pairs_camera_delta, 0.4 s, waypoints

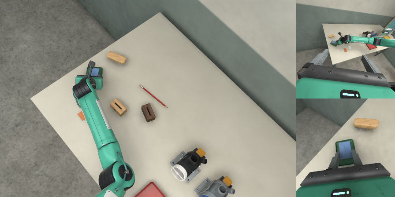R -254 -101 1338, -2 -32 95, 100 7 4, 39. L -585 -107 873, 80 8 60, 25 86 -44, 110. Camera 2052, 8 -39 -92

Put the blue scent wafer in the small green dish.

R: position x=-3 y=+9 z=+18 rotation rx=+0.0 ry=+0.1 rz=+0.2 grip=-11 | L: position x=+1 y=+0 z=+0 rotation rx=+0.1 ry=+0.0 rz=+0.0
